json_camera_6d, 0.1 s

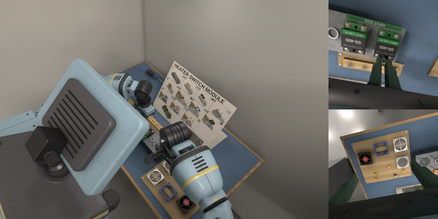R 22 210 786, -4 64 76, -64 -60 48, 110. L -104 45 1128, -6 63 78, -63 -62 46, 8. Base. Camera 973, 4 -64 -76
{"right": {"position": [0.022, 0.210, 0.786], "rotation": [-0.766, 0.472, -0.436, -0.642, -0.601, 0.476], "gripper": 0.110}, "left": {"position": [-0.104, 0.045, 1.128], "rotation": [-0.772, 0.465, -0.434, -0.633, -0.623, 0.459], "gripper": 0.008}, "base": [0.000, 0.000, 0.000]}

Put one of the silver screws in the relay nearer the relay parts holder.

{"right": {"position": [0.022, 0.210, 0.786], "rotation": [-0.766, 0.472, -0.436, -0.642, -0.601, 0.476], "gripper": 0.110}, "left": {"position": [-0.104, 0.047, 1.131], "rotation": [-0.772, 0.465, -0.434, -0.633, -0.623, 0.458], "gripper": 0.000}, "base": [0.000, 0.000, 0.000]}
